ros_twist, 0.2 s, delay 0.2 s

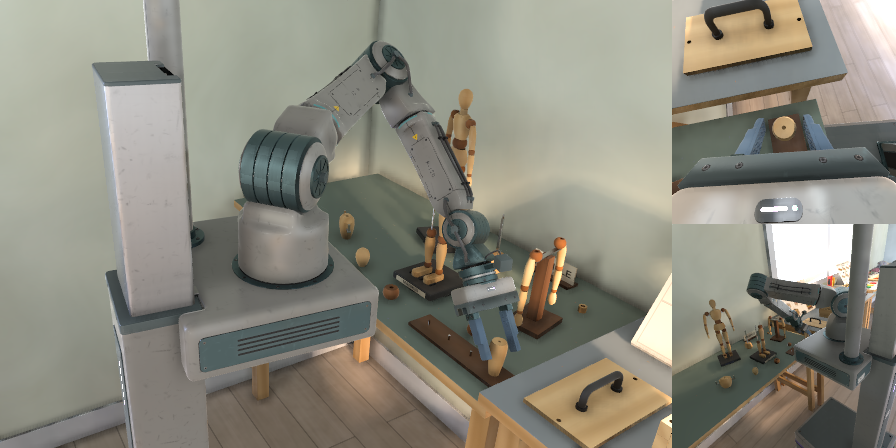R 417 -148 64, 0 -61 -79, -100 0 -1, 54. Base. Camera -261 -812 703, 41 81 -41, 90 -44 4

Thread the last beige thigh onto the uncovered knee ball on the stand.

twist: {linear: {x: 0.000, y: 0.000, z: 0.000}, angular: {x: 0.00, y: 0.00, z: 0.00}}
gripper: {position: 0.021}
cmd_vel: {linear: {x: 0.000, y: 0.000}, angular: {z: 0.00}}
